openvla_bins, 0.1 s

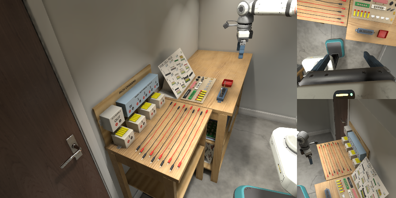R 507 -260 1010, 12 83 55, 30 -56 77, 110. Base. Camera 821, -12 -83 -55

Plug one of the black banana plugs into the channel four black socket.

128 128 128 128 128 128 255 146 128 133
